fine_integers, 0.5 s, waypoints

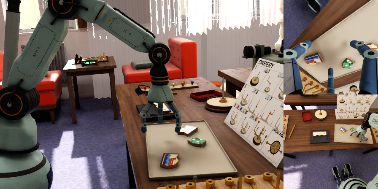R 430 -169 848, -5 -3 -100, 98 18 -5, 113, tips 0 -64 147, 56 32 147, -56 32 147. Base. Camera 81 -1173 1243, 27 93 -25, 95 -29 -6
43019,-16929,84824,-19981,-23974,815,11276,0,-6443,14704,5582,3222,14675,-5577,3192,14686,0,0,0

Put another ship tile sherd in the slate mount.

39215,-26821,83211,-23692,-19574,753,11330,0,-6460,14701,5617,3237,14670,-5609,3207,14681,0,-1,0
